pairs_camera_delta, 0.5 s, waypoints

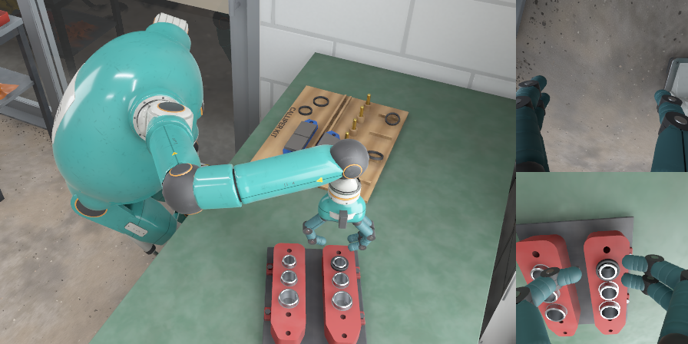R 162 150 1127, 1 74 67, 100 4 -5, 43, tips 0 -31 129, 12 29 131, -12 29 130. L -265 77 2266, 0 73 68, 7 68 -73, 126, tips 0 75 145, 12 -74 147, -12 -74 147. Base. Camera 1812, 0 -73 -68

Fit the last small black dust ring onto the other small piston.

R: position x=-68 y=-141 z=+136 rotation rx=+0.3 ry=+3.9 rz=+3.8 grip=+1 thumb thumb_x=+0 thumb_y=+0 thumb_z=+1 index index_x=+0 index_y=+1 index_z=+0 middle middle_x=+0 middle_y=+0 middle_z=+0 | L: position x=+0 y=+0 z=+0 | base forward=+0 left=+0 turn_left=+0.0
